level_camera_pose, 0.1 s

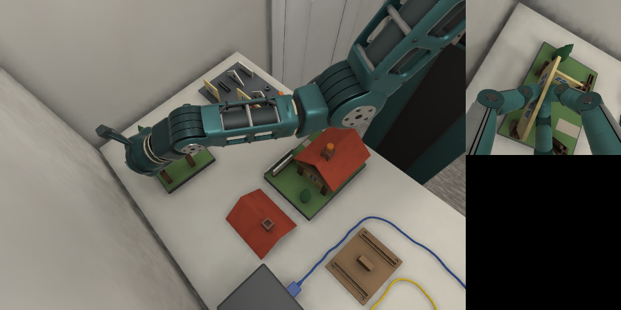R -273 537 318, -43 76 49, 78 4 63, 1, tips 0 -12 152, 6 3 151, -6 4 151. Base. Camera 1464, -11 87 47, 99 13 0
R432634329457576549578504563001t500500500i500500500m500500500 B500500500

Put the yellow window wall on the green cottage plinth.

R432635329456575549578504563000t500518490i489485490m511487491
